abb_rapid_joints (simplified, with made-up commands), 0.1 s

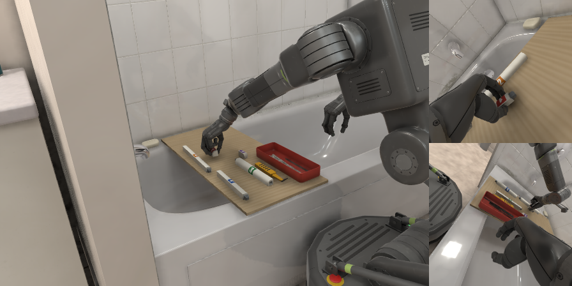R joints 17 43 -9 123 68 -76 -47, 398 -208 114, 0 0 -100, 27 96 0, 34, tips 15 22 124, 24 71 125, 6 71 125, -10 40 66, -21 39 59. L joints 83 1 -75 34 23 -82 109, 711 155 44, 0 1 -100, -40 -92 -1, 17, tips 15 -30 124, 24 -63 125, 7 -61 125, -10 -40 60, -21 -39 54. Torso joints 52. Base. Camera -392 860 660, 77 -50 -41, -57 -82 -8
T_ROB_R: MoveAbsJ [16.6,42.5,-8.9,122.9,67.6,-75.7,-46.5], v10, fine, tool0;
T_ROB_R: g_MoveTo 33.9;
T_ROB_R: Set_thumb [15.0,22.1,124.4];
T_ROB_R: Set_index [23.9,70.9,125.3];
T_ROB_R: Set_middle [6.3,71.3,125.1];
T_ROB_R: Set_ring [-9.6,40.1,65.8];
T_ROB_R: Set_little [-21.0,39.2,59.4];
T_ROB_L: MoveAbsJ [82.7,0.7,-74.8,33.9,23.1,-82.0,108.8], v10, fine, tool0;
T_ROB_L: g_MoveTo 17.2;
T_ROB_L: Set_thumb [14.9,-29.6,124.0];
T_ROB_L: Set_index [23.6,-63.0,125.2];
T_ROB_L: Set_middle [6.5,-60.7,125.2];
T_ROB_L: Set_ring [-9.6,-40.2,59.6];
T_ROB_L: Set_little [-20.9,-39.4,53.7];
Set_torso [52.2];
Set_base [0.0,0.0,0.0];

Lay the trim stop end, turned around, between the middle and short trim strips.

T_ROB_R: g_MoveTo 34.1;
T_ROB_R: Set_thumb [14.5,21.9,124.3];
T_ROB_R: Set_index [24.0,70.2,125.1];
T_ROB_R: Set_middle [6.3,71.3,125.0];
T_ROB_R: Set_little [-21.6,39.3,58.8];
T_ROB_L: MoveAbsJ [82.9,0.6,-74.7,33.8,23.2,-82.1,108.7], v20, fine, tool0;
T_ROB_L: g_MoveTo 2.5;
T_ROB_L: Set_thumb [16.9,-47.0,118.6];
T_ROB_L: Set_index [22.5,-54.8,122.9];
T_ROB_L: Set_middle [5.9,-51.1,121.1];
T_ROB_L: Set_ring [-9.6,-41.2,56.6];
T_ROB_L: Set_little [-20.9,-40.4,51.8];
